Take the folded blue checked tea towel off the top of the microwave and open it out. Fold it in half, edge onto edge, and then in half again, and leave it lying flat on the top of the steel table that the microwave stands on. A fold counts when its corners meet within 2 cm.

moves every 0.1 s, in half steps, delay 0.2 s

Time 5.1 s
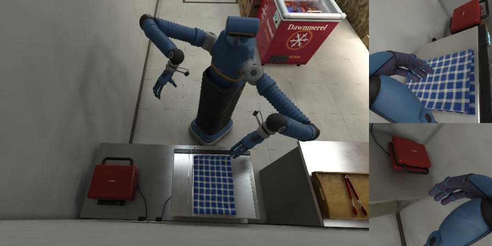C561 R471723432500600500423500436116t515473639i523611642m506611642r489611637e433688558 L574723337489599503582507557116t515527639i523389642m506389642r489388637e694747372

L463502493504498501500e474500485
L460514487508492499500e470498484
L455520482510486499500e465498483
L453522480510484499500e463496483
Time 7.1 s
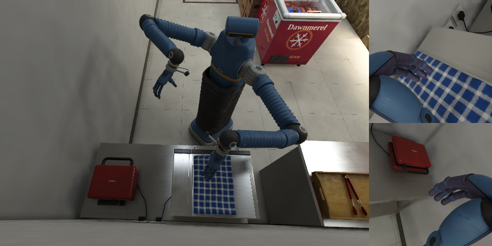C561 R471723432500600500423500436116t515473639i523611642m506611642r489611637e433688558 L533739317495599514540490591116t515527639i523389642m506389642r489388637e659728359

L493492481493484495500e480468501
L495490480492484497500e480470501
L497488480492484497500e484470502
L499488480492486497500e484472502
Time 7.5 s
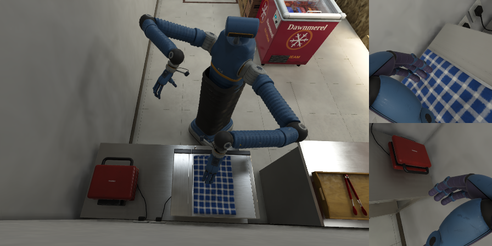C561 R471724432500600500423500436116t515473639i523611642m506611642r489611637e433688558 L531739312497600509528492596116t515527639i523389642m506389642r489388637e655720359

L502486482494488497500e484474502
L502488484494488497500e488476504
L502488486494488499500e488478504
L504486487494490499500e490480503
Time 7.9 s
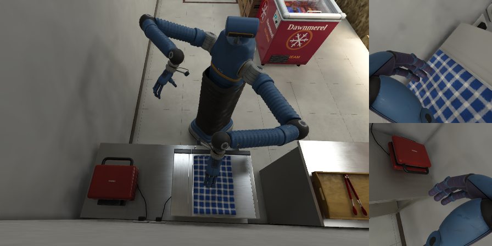C561 R471723432500600500423500436116t515473639i523611642m506611642r489611637e433688558 L530737306498600503518497598116t515527639i523389642m506389642r489388637e653714360

L505486489494492499500e490486501
L505486491494492499500e490486501
L505490493496494499500e490488501
L503490494496494499500e490490501
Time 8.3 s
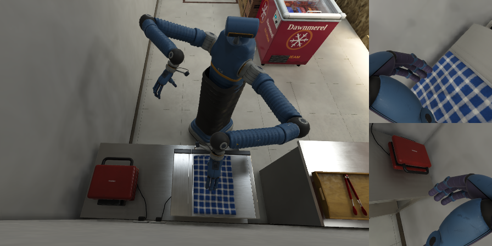C561 R471723432500600500423500436116t515473639i523611642m506611642r489611637e433688558 L531735303499600499510501599116t515527639i523389642m506389642r489388637e652709361

L502492498e494494501
L502494500498498500500e492496499
hold
hold
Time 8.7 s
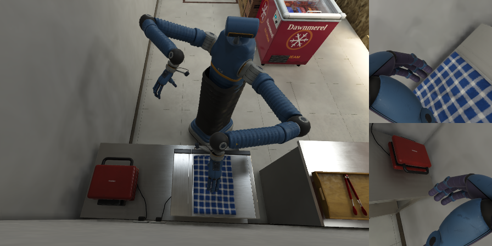C561 R471723432500600500423500436116t515473639i523611642m506611642r489611637e433688558 L532735301500600497507503600116t515527639i523389642m506389642r489388637e651707361

hold
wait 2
L501492506
L501490508
hold
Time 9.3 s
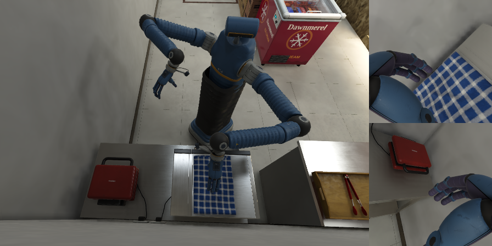C561 R471723432500600500423500436116t515473639i523611642m506611642r489611637e433688558 L532735300500600497507503600116t515527639i523389642m506389642r489388637e651707361

hold
hold
L494516499
L487538494500498500500
L483558490
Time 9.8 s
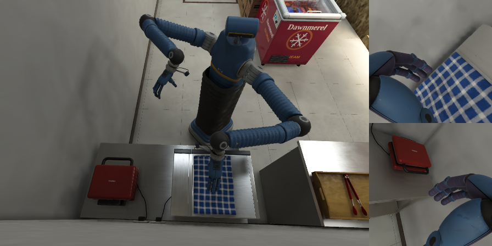C561 R471723432500600500423500436116t515473639i523611642m506611642r489611637e433688558 L532734301500600497507503600116t515527639i523389642m506389642r489388637e651707361

L482570488500496500500e481518493
L486574490
L489568495
R501496506 L494558499500498500500
